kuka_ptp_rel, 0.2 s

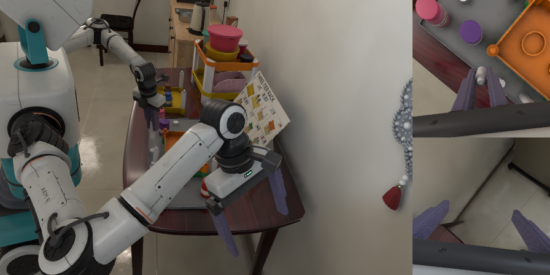R joints 122 85 -91 102 -102 105 -89, 427 -546 1110, 33 -26 -91, -94 -22 -27, 128. L joints 94 43 -102 115 -101 82 104, 441 187 876, 15 9 -98, 51 -86 0, 21. Torso joints 345. Base. Camera 94 -864 1626, 41 71 -58, 90 -42 12

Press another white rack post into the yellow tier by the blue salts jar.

R: PTP_REL {A1 0.00, A2 -0.07, A3 0.00, A4 0.00, A5 0.00, A6 0.03, A7 0.05}
L: PTP_REL {A1 3.59, A2 3.22, A3 2.71, A4 -0.17, A5 4.37, A6 3.35, A7 -4.35}
L: GRIP(9.8)
